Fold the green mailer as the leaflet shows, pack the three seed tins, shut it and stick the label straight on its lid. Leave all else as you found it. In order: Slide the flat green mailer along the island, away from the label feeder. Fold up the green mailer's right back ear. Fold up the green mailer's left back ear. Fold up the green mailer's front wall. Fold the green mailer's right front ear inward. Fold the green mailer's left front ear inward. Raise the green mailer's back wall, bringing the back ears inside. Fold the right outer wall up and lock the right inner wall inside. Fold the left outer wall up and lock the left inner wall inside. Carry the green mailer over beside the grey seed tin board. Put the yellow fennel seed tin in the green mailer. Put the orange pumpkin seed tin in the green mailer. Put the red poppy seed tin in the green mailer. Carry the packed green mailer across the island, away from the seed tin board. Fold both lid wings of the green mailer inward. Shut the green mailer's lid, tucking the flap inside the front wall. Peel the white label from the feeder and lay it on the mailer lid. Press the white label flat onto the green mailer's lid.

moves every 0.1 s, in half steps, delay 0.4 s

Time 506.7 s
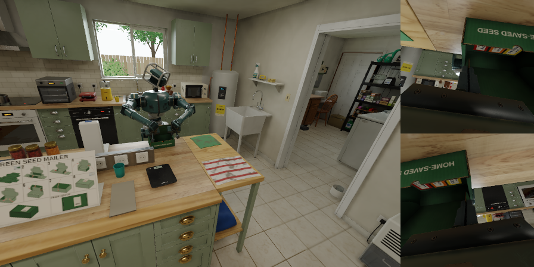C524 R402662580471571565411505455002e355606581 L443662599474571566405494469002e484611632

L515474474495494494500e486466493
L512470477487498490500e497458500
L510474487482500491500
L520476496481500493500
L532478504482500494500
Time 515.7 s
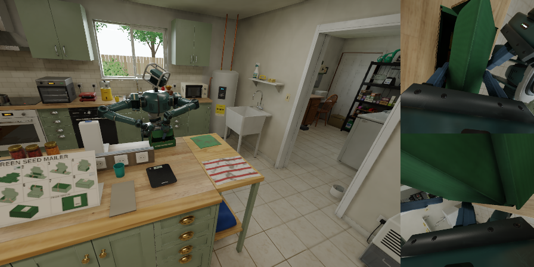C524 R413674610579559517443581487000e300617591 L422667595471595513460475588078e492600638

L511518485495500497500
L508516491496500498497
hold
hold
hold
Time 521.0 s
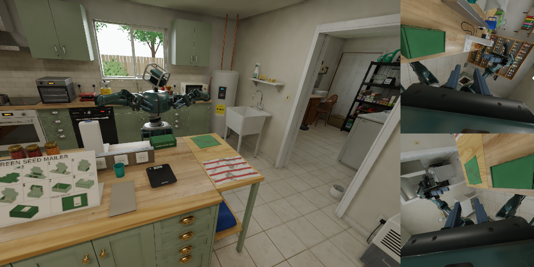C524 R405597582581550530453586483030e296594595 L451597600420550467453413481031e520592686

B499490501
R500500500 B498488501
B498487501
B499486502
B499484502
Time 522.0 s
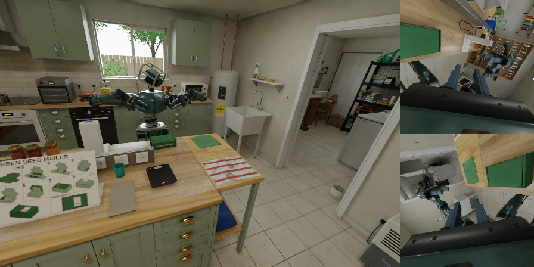C524 R393597578581550530453586483030e285594591 L439597597420550467454414481031e509592684

B497476502
B497475503
B498474503
B497472503
B497471503
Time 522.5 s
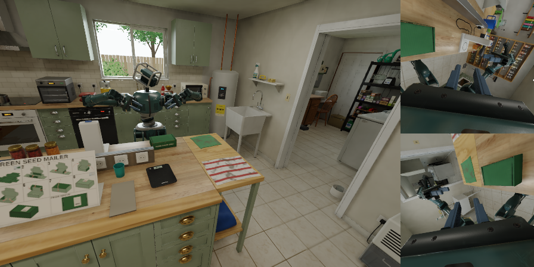C524 R383597575581550531453586482030e274594587 L429597595420550466454414481031e497592682

B497470503
B497469503
B497468503
B497468504
B496466504
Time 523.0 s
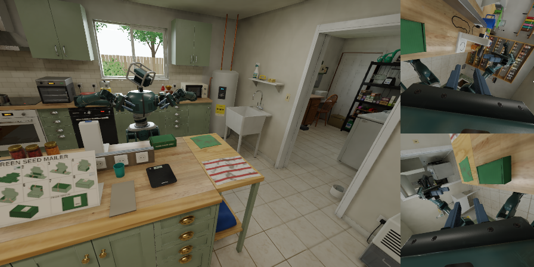C524 R370597571580550532453586482030e261594581 L416597591421550465454413480031e483592679

B496465504
B496464503
B496464503
B496463504
B496462504
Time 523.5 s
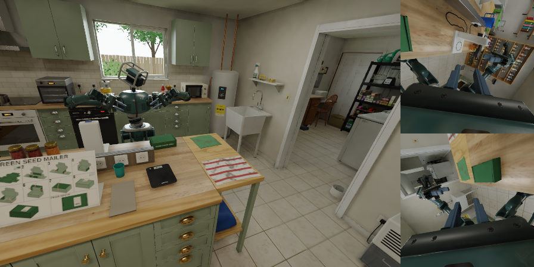C524 R355597566580550533454586481030e245594575 L400597586421550464454413480031e465592675

B496462504
B496461504
B496461504
B496460504
B496460505
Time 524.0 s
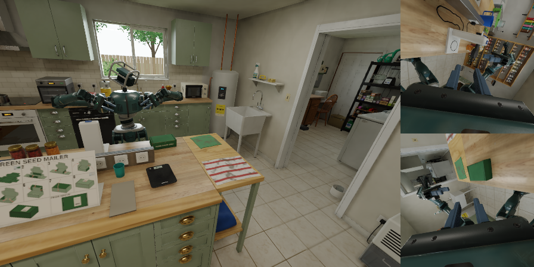C524 R337597559579550534454586480030e227594567 L382597581422550463454413479031e446592670

B496459505
B496459504
B496459504
B496459504
B496459504
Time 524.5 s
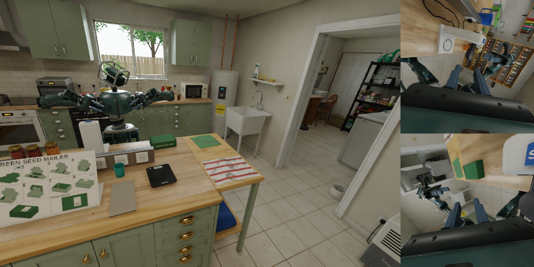C524 R318597552579550535454586480030e208594558 L363597574422550462455413478031e425592665

B495459504
B495459505
B496459505
B496459504
B496458504
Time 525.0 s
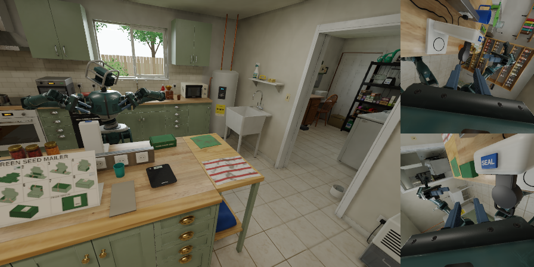C524 R298597545578550537454586479030e189594549 L343597567423550461455414477031e404592659

B496459504
B496460504
B496460504
B496460505
B496460505
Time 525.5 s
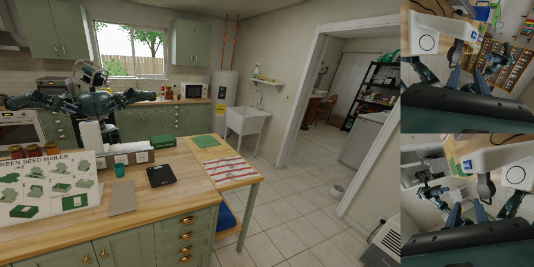C524 R279597537578550538455587478030e169594539 L323597560424550459455414477031e383592653

B496461504
B496462504
B496463504
B496464504
B496464503
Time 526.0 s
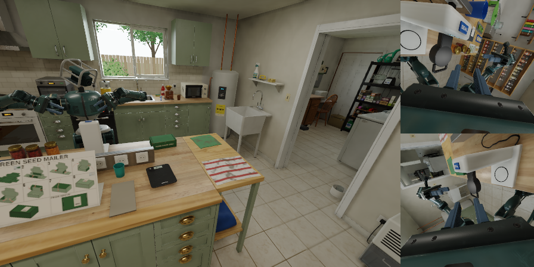C524 R259597528577550539455586477030e151594530 L303597553424550458456413476031e363592647

B496464503
B496465504
B496467504
B497468503
B497468503
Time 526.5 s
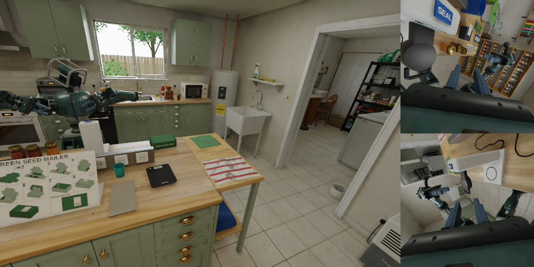C524 R244597522577550540455586477030e134594521 L287597547425550457456413475031e344592641

B497469503
B497470503
B497472503
B497472503
B497474503
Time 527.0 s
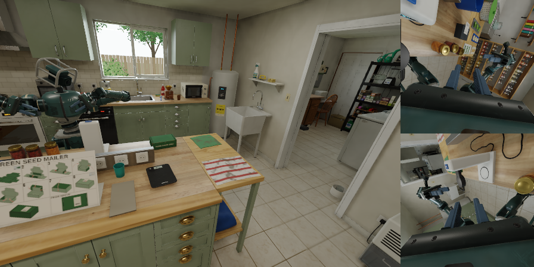C524 R229597515576550541456587476030e119594512 L272597540426550456457414475031e328592635

B497475503
B498476503
B498477502
B498479502
B498481502
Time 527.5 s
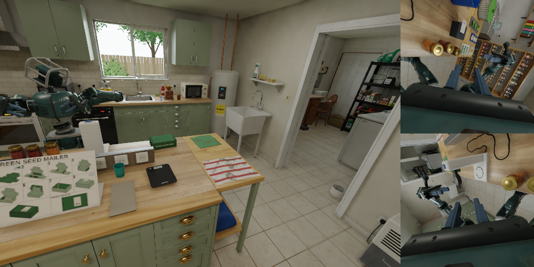C524 R217597509576550542456587476030e107594505 L260597535426550455457414474031e314592631

B498482502
B498483502
B498484502
B498486501
B499488501
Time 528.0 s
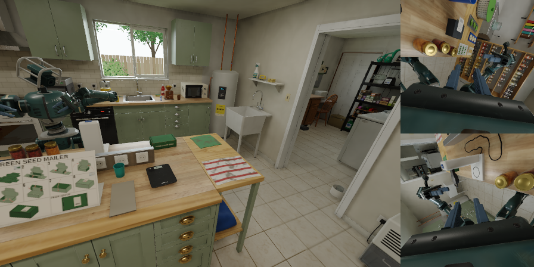C524 R208597505575550543456586475030e098594500 L250597531426550455457413474031e304592627

B499489501
B499490501
B499492501
B499494501
B499495501
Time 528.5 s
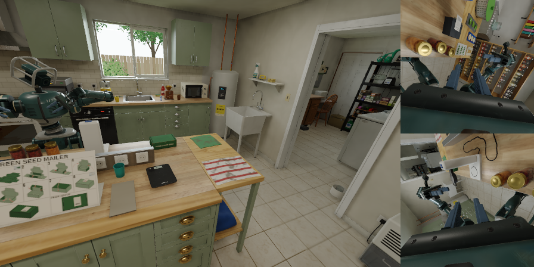C524 R202597502575550543456586475030e092594496 L244597528427550454457413474031e297592624

B500496500
hold
hold
hold
hold
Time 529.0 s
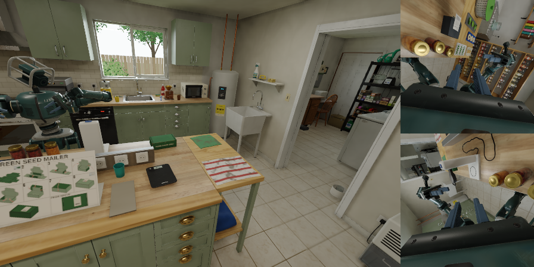C524 R199597500575550543456586475030e089594495 L241597527427550454457413474031e294592623

hold
hold
hold
R490526467500502500500
R480552430502504499500
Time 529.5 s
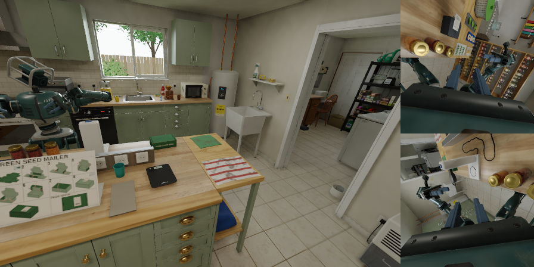C524 R199597500575550543456587475030e089594495 L241597527427550454457414474031e294592623

R475566411502504499500
R475566409500504497500
R475568409500504497500
R475570409500504500500
R476572407500504500500
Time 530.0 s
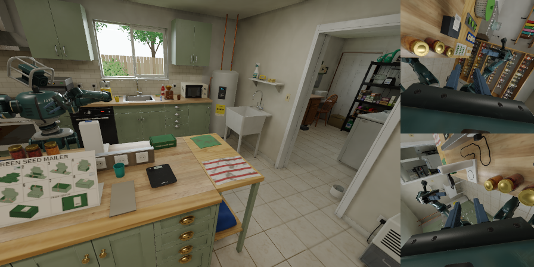C524 R195606488576549542456587477030e087599494 L241597527427550454457414474031e294592623

R475572409499506498500
R475574411500506497500
R478576419502504499500
R482582429500504500500
R485586439500506500500e537524487
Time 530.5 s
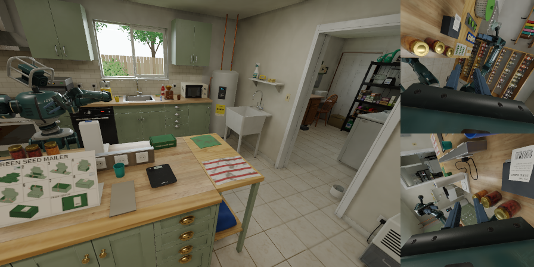C524 R188626463578548539457588478030e090607492 L241597527427550454457414474031e294592623

R489586459499506498500e526528494
R494584474499504498500
R497580487500504500500
R500572494502506499500
R502556499502506499500
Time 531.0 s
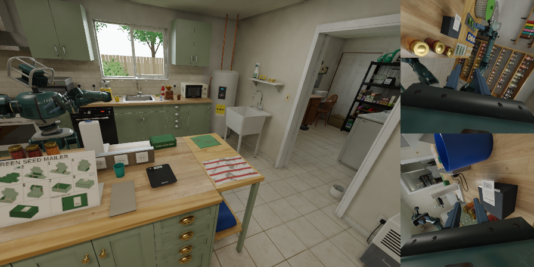C524 R184648445581547536457588481030e100615489 L241597527427550454457413474031e294592623

R499544498500504500500
R500524500
R500508500500502500500
hold
hold
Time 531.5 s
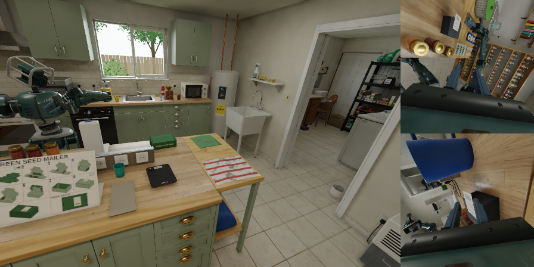C524 R183666443582546533457589483030e103624489 L241597527427550454457414474031e294591623

R501510502506502482500
R504520502513502468500
R512520505511502470500
R523510509508500478500
R536504514504500489500
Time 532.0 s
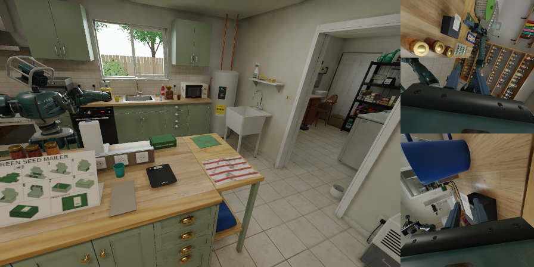C524 R183668444586538533465593487030e103626490 L241597527427550454457413474031e294591623

R543504516
R539502515
R529502512500500500470
R514502507
R504502502
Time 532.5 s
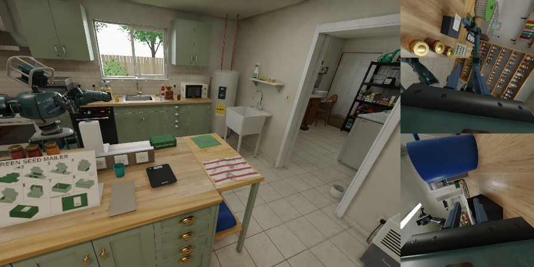C524 R191670447591524535477597491030e108633491 L241597527427550454457414474031e294591623

hold
hold
hold
hold
hold
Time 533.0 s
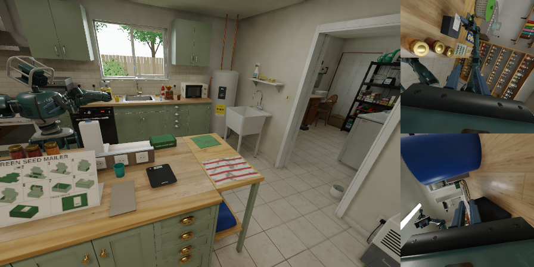C524 R194671448591524535478597491001e109634491 L241597527427550454457414474031e294591623

R500498500
R500490503489500496500
R498476504478500490500
R498462510467498486500
R496450514459498482500e447482508
R493440516453500479500e439480512
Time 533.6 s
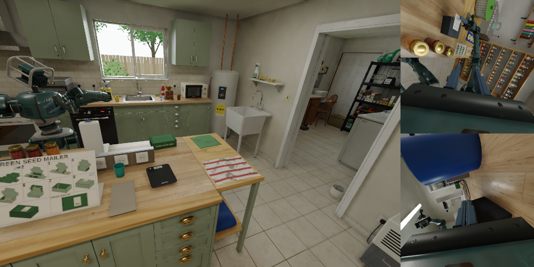C524 R194670448591524533478597489000e107633491 L241597526427550454457414474031e294591623

R491432518458500481500e442478515
R493414514476498494500e461460504
R498398507499496508500
R502388512510496518500
R502390524511496519500
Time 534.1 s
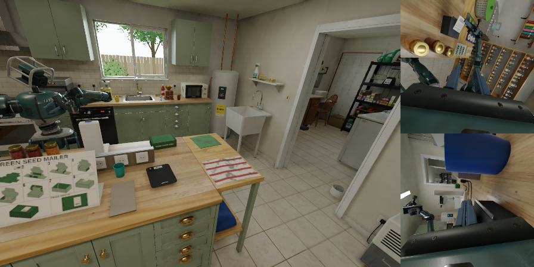C524 R193656451594521526493588454000e093629494 L241597527427550454457413474031e294592623

R505398546513496518500
R510408568513496518500
R513420583513496518500
R514428593513496518500
R514436593513496518500
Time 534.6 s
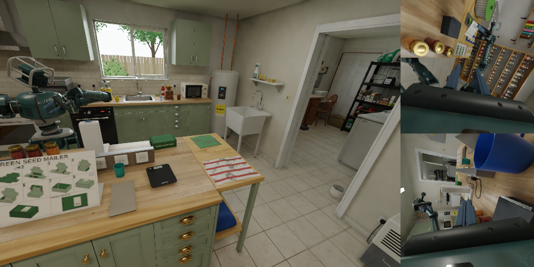C524 R193627458590531530484589458000e089614493 L241597527427550454457413474031e294592623

R512442592511498519500
R513450586511498519500
R513452583513496518500e510462499
R512456576513496518500e514462498
R507462564513496518500e519466497
